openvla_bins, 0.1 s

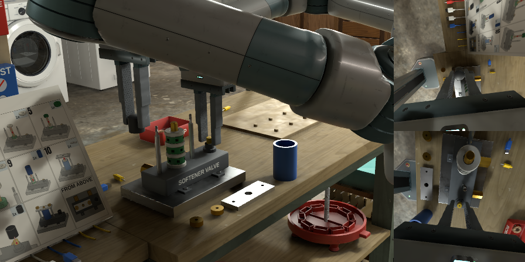R 30 16 1297, 4 95 32, -73 -19 66, 30. L -118 -23 1069, 5 94 32, -76 -18 63, 31. Base. Camera 538, -4 -94 -32

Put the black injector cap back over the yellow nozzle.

128 120 125 128 128 128 60 128 128 128 128 128 128 0 128 128 128
